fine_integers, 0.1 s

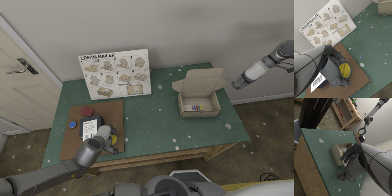R 602 -251 166, 24 9 -97, -50 86 -4, 45, tips 14 20 134, 25 81 136, 7 81 135, -11 82 131. L 371 469 85, 1 -1 -100, -100 3 -1, 48, tips 12 -9 134, 26 -72 136, 7 -75 135, -12 -66 131. Base. Camera 133 251 823, 54 3 -84, -4 -100 -6
60179,-25059,16584,-7590,27755,371,4524,1354,1995,13412,2454,8129,13559,655,8150,13522,-1104,8202,13122,37086,46916,8450,21872,-22510,212,4836,1183,-933,13391,2597,-7250,13603,650,-7529,13530,-1168,-6627,13093,0,0,0

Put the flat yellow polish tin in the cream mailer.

60041,-25210,16612,-7584,27741,377,4551,1399,1996,13416,2489,8177,13557,655,8181,13521,-1103,8261,13119,37831,44471,12793,21360,-22005,243,3389,1267,-2979,13229,2412,-5987,13276,632,-6839,13322,-1139,-6506,13033,-14,-7,-2
